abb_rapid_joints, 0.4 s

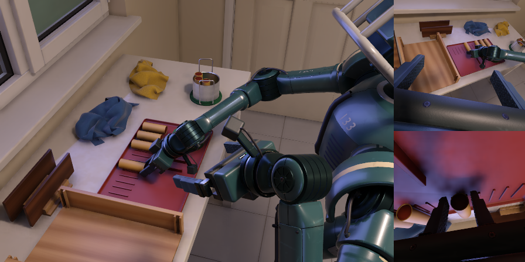R joints 66 16 -84 78 -149 65 -112, 621 -38 824, 64 3 -77, -6 100 -1, 37. L joints 29 66 28 142 -84 89 28, 347 259 1188, 75 -44 -50, -49 -87 4, 110. Torso joints 368. Base. Camera 202 749 1669, 25 -74 -62, -95 -32 0
T_ROB_R: MoveAbsJ [66.3,16.3,-84.5,77.5,-149.1,65.4,-112.0], vmax, fine, tool0;
T_ROB_R: g_MoveTo 36.7;
T_ROB_L: MoveAbsJ [29.5,66.3,27.8,141.7,-84.3,88.8,27.5], vmax, fine, tool0;
T_ROB_L: g_MoveTo 110.0;
Set_torso [367.5];
Set_base [0.0,0.0,0.0];

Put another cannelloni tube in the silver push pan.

T_ROB_R: g_MoveTo 19.7;
Set_base [0.0,-0.2,0.0];
